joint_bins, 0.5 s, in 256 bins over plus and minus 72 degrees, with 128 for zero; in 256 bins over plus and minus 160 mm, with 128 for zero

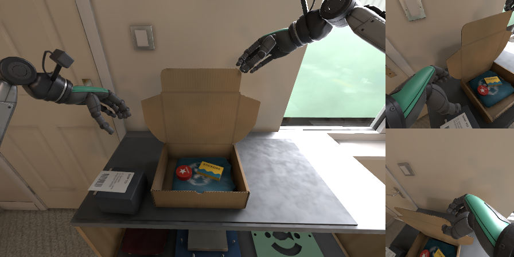R joints 102 37 -66 66 97 -63 42, 673 -111 1188, -3 70 -71, 100 3 -1, 34, tips 15 22 125, 21 71 125, 4 71 125, -13 72 122, -28 74 109. L joints 48 40 -3 103 66 -92 24, 550 248 1060, -2 -46 -89, -99 13 -4, 70, tips 15 -4 124, 21 -89 126, 4 -89 126, -12 -89 122, -27 -87 110. Torso joints 231. Base. Camera 154 6 1302, 83 6 -55, 6 -100 -1

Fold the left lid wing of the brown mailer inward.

128 128 128 128 128 128 128 90 128 128 128 128 128 128 128 128 128 128 128 128 128 128 128 135 125 126 119 127 130 129 127 128 118 128 128 137 128 128 138 128 128 138 128 129 138 128 128 128 128 128
